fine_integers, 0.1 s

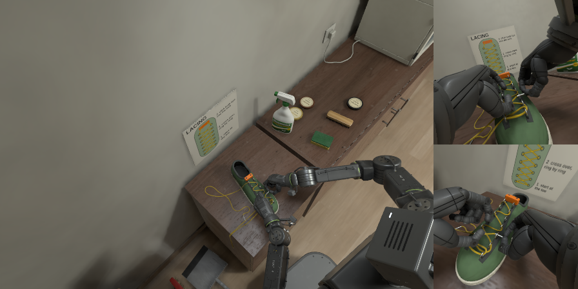R 498 -31 71, -4 49 -87, 98 18 6, 0, tips 15 32 91, 16 44 92, 6 38 55, -8 35 49, -18 35 44. L 488 5 89, 58 -45 -68, -80 -14 -59, 6, tips 15 -26 90, 15 -52 91, 6 -36 63, -9 -34 56, -18 -33 50. Base. Camera 193 322 1295, 46 -22 -86, -59 -80 -10
49757,-3103,7138,-17334,-21208,-5230,0,1467,3214,9056,1584,4382,9169,559,3751,5464,-841,3526,4877,-1834,3454,4416,48809,482,8944,-19543,19869,-11982,557,1453,-2616,9045,1483,-5239,9135,562,-3629,6254,-867,-3379,5577,-1823,-3293,5008,0,0,0

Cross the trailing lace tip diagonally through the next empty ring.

50182,-3739,7429,-16870,-22358,-3983,43,1542,3617,8855,1619,4015,8969,556,3748,5441,-852,3565,4918,-1796,3452,4442,48692,753,9260,-19168,19671,-12298,518,1456,-2629,9021,1438,-5241,9127,560,-3682,6217,-873,-3373,5559,-1805,-3293,5007,2,7,2
